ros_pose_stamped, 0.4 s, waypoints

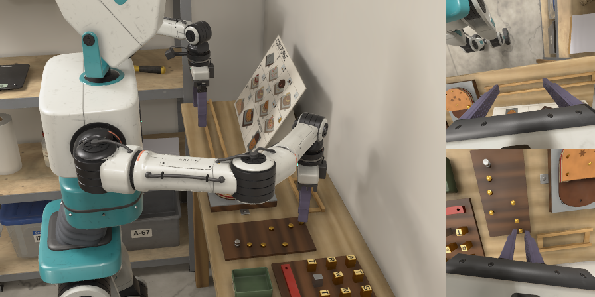R 540 -129 44, 0 0 -100, 31 95 0, 22. L 344 315 127, 0 0 -100, 5 100 0, 120. Base. Camera 102 -1215 957, 17 83 -53, 98 -20 0
right_pose: {position: {x: 0.5404, y: -0.1290, z: 0.0438}, orientation: {x: 0.156, y: 0.988, z: 0.001, w: 0.001}}
right_gripper: {position: 0.0219}
left_pose: {position: {x: 0.3445, y: 0.3145, z: 0.1274}, orientation: {x: -0.025, y: -1.000, z: 0.001, w: 0.001}}
left_gripper: {position: 0.1203}
base: {forward: 0.0000, left: 0.0000, turn_left: 0.000}

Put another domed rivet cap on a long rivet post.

right_pose: {position: {x: 0.5401, y: -0.1290, z: 0.0223}, orientation: {x: 0.156, y: 0.988, z: 0.001, w: 0.001}}
base: {forward: -0.0001, left: 0.0000, turn_left: 0.000}
